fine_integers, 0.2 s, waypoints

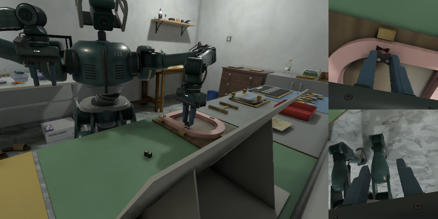R 260 -210 184, 0 0 -100, 0 -100 0, 41. L 440 284 59, 1 0 -100, -94 -35 -1, 21. Base. Camera 964 -37 337, -86 36 -36, 36 93 6
25998,-21023,18420,-31406,-52,30,4100,43962,28371,5942,-25751,17916,-78,2088,0,0,0

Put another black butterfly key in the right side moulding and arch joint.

26001,-21024,18418,-31402,-51,37,4100,44203,28167,5542,-25775,17883,-93,979,3,2,0
